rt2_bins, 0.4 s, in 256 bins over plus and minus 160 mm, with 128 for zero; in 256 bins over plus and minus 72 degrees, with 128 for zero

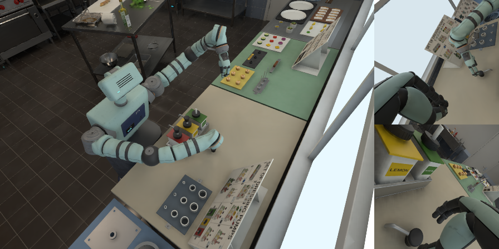R 557 144 73, 0 0 -100, -25 97 0, 49, tips 13 9 104, 20 71 105, 5 70 106. L 479 380 346, 0 0 -100, -81 58 0, 0, tips 13 -32 103, 20 -38 104, 4 -39 104. Base. Camera 828 -443 1019, -38 51 -77, 84 53 -7

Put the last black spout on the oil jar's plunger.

0 127 127 102 128 128 128 139 128 133 128 128 125 128 128 125 127 128 128 128 128 128 128 255 126 137 131 129 123 130 129 124 131 128 128 128
